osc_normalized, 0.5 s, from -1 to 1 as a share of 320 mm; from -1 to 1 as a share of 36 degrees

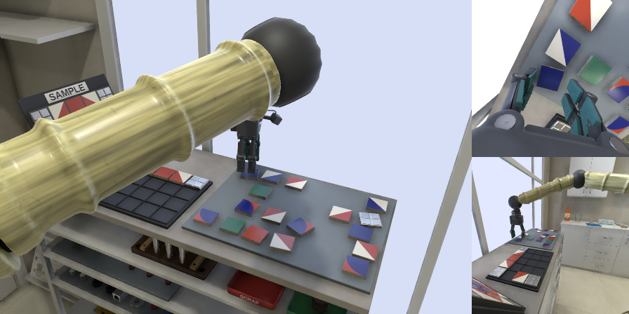R 881 -486 59, -1 0 -100, -100 2 1, 58. Camera -93 -598 630, 86 13 -50, 15 -99 1

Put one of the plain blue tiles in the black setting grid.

[0.005, -0.013, -0.012, 0.007, -0.007, 0.010, -0.03]
